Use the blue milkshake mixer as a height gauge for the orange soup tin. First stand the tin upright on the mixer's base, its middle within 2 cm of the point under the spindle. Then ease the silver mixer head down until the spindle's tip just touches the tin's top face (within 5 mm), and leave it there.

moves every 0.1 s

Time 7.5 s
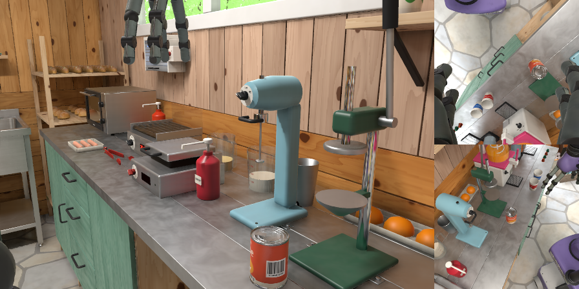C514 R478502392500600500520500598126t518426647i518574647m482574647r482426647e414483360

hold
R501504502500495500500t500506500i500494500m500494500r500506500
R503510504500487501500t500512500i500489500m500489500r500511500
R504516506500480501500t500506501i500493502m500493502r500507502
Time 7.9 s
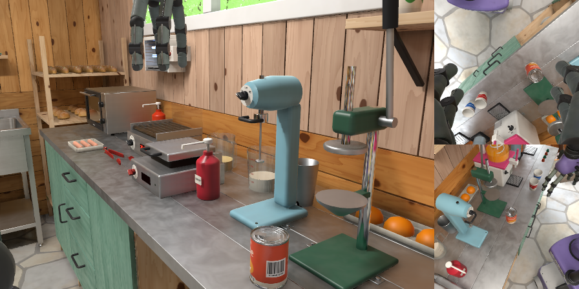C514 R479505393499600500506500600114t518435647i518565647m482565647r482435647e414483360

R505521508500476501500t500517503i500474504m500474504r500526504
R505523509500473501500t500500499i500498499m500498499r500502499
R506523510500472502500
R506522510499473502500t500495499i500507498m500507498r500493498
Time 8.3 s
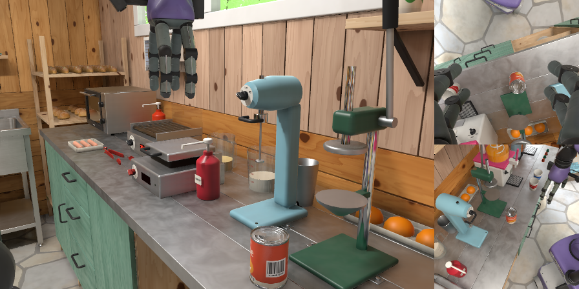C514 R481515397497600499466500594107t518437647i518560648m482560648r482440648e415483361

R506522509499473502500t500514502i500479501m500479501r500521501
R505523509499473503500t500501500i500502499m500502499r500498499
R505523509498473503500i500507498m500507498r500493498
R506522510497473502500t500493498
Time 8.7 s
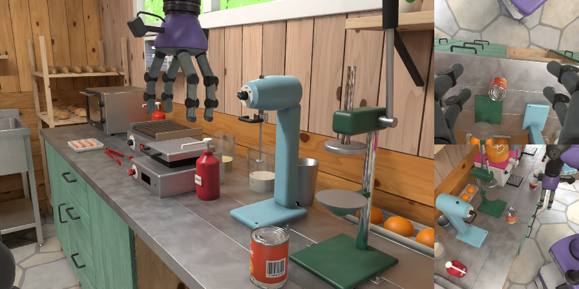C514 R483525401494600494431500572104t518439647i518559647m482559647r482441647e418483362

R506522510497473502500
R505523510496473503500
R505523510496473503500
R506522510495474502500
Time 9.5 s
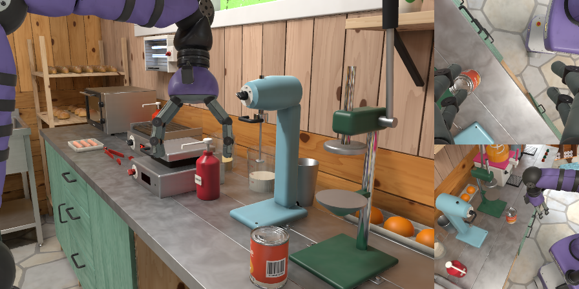C514 R489546409500596473400500499107t518438647i518562646m482562646r482438646e427484370

R504522510492474499500
R504522509491475498500
R504523510490475497500
R504523510490475496500
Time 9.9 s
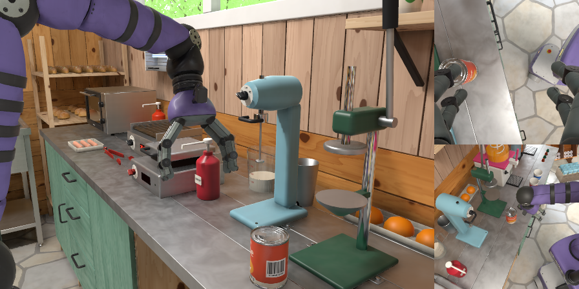C514 R491556413516591462408500460107t518438647i518562646m482562646r482438646e429485373

R504523509490475494500
R504523508490476493500
R504523509490477492500
R504523509490477490500
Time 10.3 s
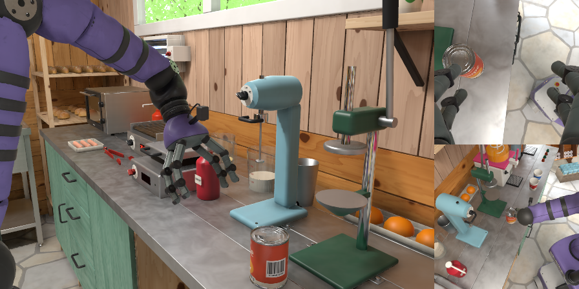C514 R494566417540582459429500430107t518438647i518562646m482562646r482438646e429485376

R504524508490477488500
R504524508491477487500
R505524507492478486500
R505524506492479485500
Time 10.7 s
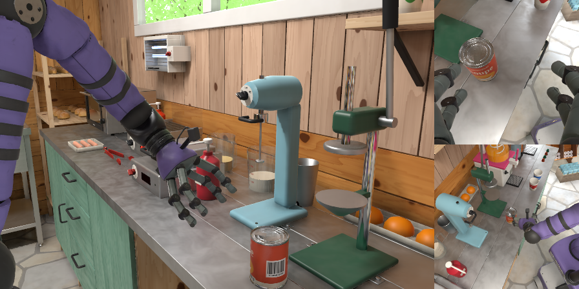C514 R497576421568565467456500410107t518438647i518562646m482562646r482438646e428486379

R505524506493480483500
R507526507494481481500
R508530507495482481500
R510531508497485485500e521519539
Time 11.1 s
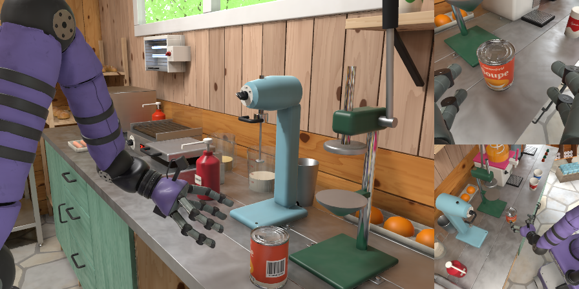C514 R501588424590541484483500401107t518438647i518562646m482562646r482438646e434490389

R511530507499490490500e521522537
R510525505499495494500
R509518502
R506509500
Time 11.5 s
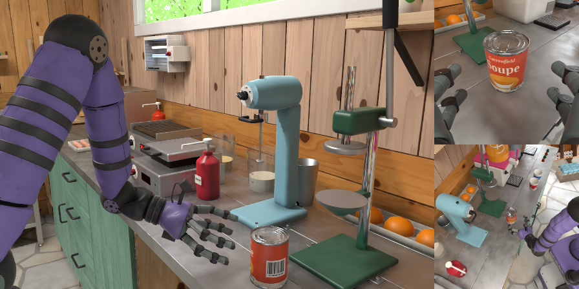C514 R505598426593534490489499401107t518438647i518562646m482562646r482438646e442498402

hold
R501500500
R500500500
Rt500501500i500499500m500499500r500501500
R505502499t500506500i500494500m500494500r500506500
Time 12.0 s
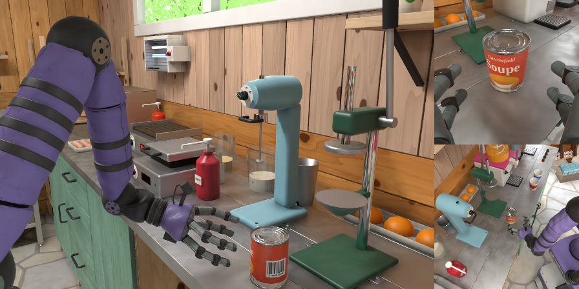C514 R506598426593534490489500401106t518439646i518561646m482561646r482439646e443499403

R513506499
R522511498i500494500m500494500r500506500
R526513497
R528511497t500501500
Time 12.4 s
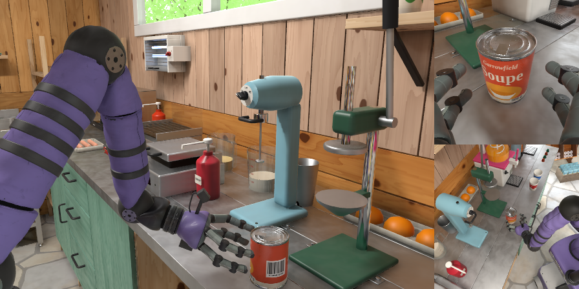C514 R516603425593534489489499401094t518444647i518555646m482555646r482445646e449502404

R530509497t500499500i500498500m500498500r500502500
R527507497t500509501i500482500m500482500r500518500
R520504498t500502500i500497500m500497500r500503500
R512502499t500504500i500500501m500500501r500500501
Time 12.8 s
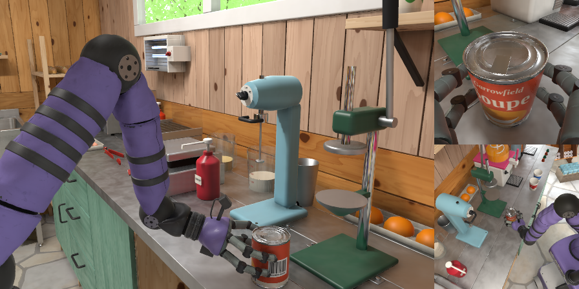C514 R526606424593534490489499401083t518448647i518547647m482547647r482453647e455506404

Ri500493500m500493500r500507500
Rt500502500i500501500m500501500r500499500
hold
Ri500505500m500504500r500496500
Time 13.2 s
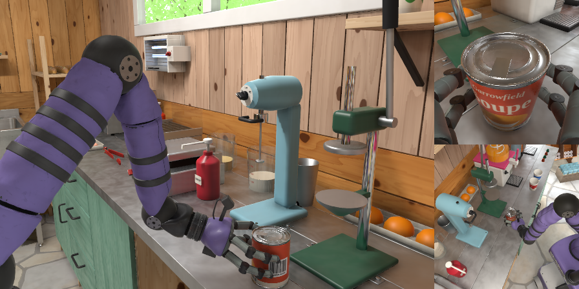C514 R527606424593534490489500401082t518450647i518548647m482548647r482452647e456506404

Ri500502500
Rt500504500i500497500m500497500r500503500
Rt500506500
Ri500496500m500496500r500504500
Ri500496500m500496500r500504500
Rt500497500i500496500m500500499r500504500
Rt500498500i500499500m500499500r500501500
Rt500515498i500477497m500477497r500523497
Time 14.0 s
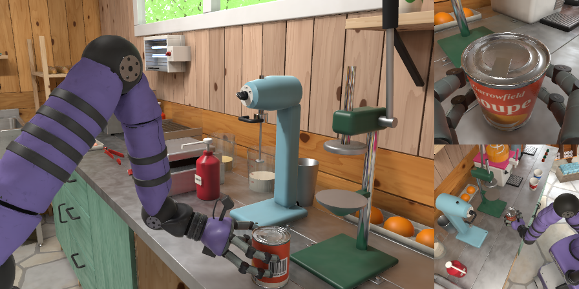C514 R527606424593534490489500401077t518452647i518546647m482546646r482454647e456506404

Rt500531494i500457488m500456489r500543488
Rt500538490i500446480m500446481r500555480
hold
R500497500
R500490500
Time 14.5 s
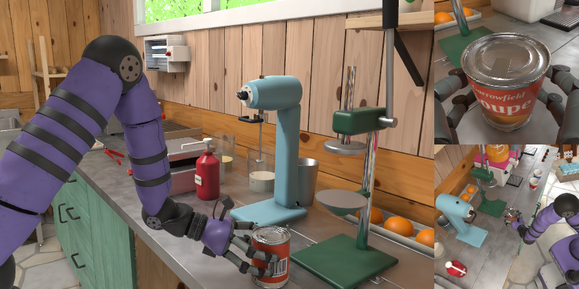C514 R527606424593534490489500401071t518456646i518543646m482544646r482457646e456506404

R499482500
R499476503
R500473507
R500479509
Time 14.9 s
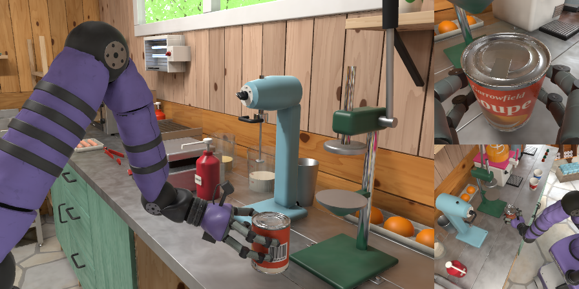C514 R527596426593534490489500401071t518456646i518543646m482544646r482457646e450500399

R500487508
R500494505
hold
hold
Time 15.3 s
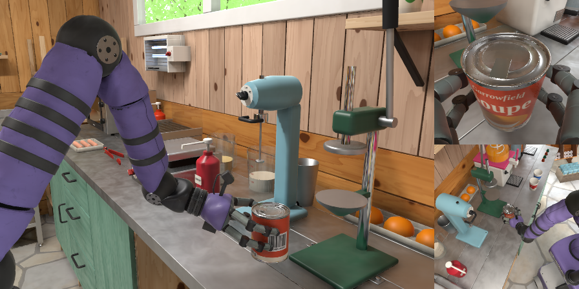C514 R527593428593534490489499401071t518456646i518543646m482544646r482457646e449499398

R500499510500496500500
R500499522500491500500
R501499534500487500500
R501499542500484500500
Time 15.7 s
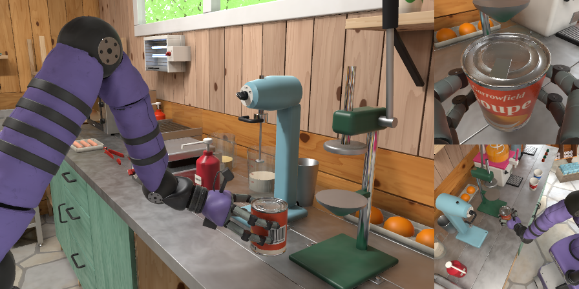C514 R527593437594534501501499400071t518456646i518543646m482544646r482457646e449500399

R501500546500482500500
R502500548500482501500
R503499548500482501500
R502499548501481500500
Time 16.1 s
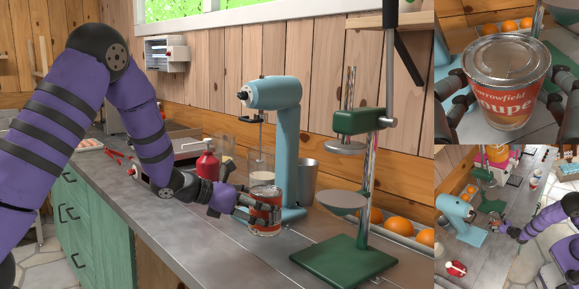C514 R528593459590535525527499404071t518456646i518543646m482544646r482457646e451502401

R502500548501481500500
R502500547500482501500
R502501544500485501500
R502501539500489500500
